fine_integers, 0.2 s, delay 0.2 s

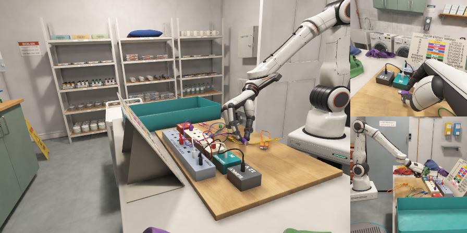R 570 -93 102, 29 41 -87, 93 -34 15, 1, tips 22 50 177, 23 81 178, 9 64 89, -14 61 80, -31 60 72. Base. Camera 1134 312 388, -53 -80 -29, -82 57 -6
56986,-9336,10188,-23350,-16967,-7343,144,2201,4958,17657,2260,8097,17807,932,6367,8865,-1431,6094,7964,-3114,5970,7202,0,0,0

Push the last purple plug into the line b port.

62336,-13104,13831,-26548,-19759,-4729,0,2386,6472,17163,2465,6700,17309,925,6361,8840,-1486,6078,7896,-3054,5962,7199,3,-7,-2
